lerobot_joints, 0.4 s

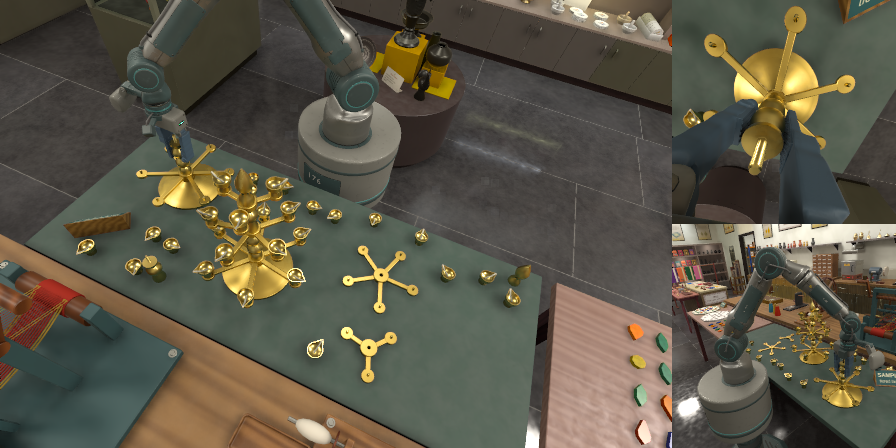R joints 38 28 108 1 44 133, 442 -317 133, 1 1 -100, 14 -99 -1, 34. Torso joints 158. Base. Camera 869 425 878, -53 -26 -81, -54 83 9
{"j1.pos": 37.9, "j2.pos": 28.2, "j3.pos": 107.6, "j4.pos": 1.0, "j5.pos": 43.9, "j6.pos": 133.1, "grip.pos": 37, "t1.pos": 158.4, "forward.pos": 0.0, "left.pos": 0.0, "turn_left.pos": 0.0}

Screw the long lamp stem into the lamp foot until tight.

{"j1.pos": 38.4, "j2.pos": 27.1, "j3.pos": 109.5, "j4.pos": 0.7, "j5.pos": 43.0, "j6.pos": 166.5, "grip.pos": 0, "t1.pos": 158.4, "forward.pos": 0.2, "left.pos": 0.2, "turn_left.pos": 0.0}
